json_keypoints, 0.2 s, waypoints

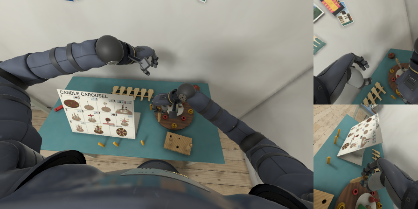R 424 44 193, -1 -1 -100, 23 97 -1, 12, tips 15 32 124, 24 57 126, 6 59 125, -10 41 62, -21 39 57. L 520 101 397, 21 -15 -97, -88 40 -25, 30, tips 15 -24 125, 24 -69 126, 6 -69 126, -10 -40 66, -21 -39 59. Base. Camera 119 12 753, 52 8 -85, 15 -99 0
{"right": {"points": [425.1, 45.2, 313.3, 420.8, 28.3, 193.5, 428.1, 59.1, 193.0], "thumb": [15.2, 31.7, 124.2], "index": [23.9, 57.3, 125.5], "middle": [6.3, 59.4, 125.0], "ring": [-9.9, 41.1, 62.4], "little": [-21.5, 39.2, 56.5]}, "left": {"points": [494.4, 118.9, 512.9, 497.6, 111.1, 390.5, 542.0, 91.0, 403.4], "thumb": [15.1, -23.8, 125.0], "index": [23.9, -69.3, 125.5], "middle": [5.9, -69.2, 125.8], "ring": [-9.7, -40.2, 66.0], "little": [-21.0, -39.4, 59.3]}, "base": [0.0, 0.0, 0.000]}

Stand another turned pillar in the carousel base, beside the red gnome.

{"right": {"points": [474.2, 40.8, 327.1, 472.0, 29.6, 207.2, 476.3, 49.1, 207.0], "thumb": [15.4, 33.9, 123.4], "index": [23.6, 55.3, 124.9], "middle": [5.8, 58.3, 124.6], "ring": [-10.0, 41.3, 62.4], "little": [-20.6, 38.9, 56.3]}, "left": {"points": [494.2, 118.1, 513.0, 497.3, 110.3, 390.6, 541.9, 90.1, 403.5], "thumb": [15.3, -23.0, 124.9], "ring": [-9.8, -40.4, 65.6], "little": [-20.8, -39.4, 59.3]}}
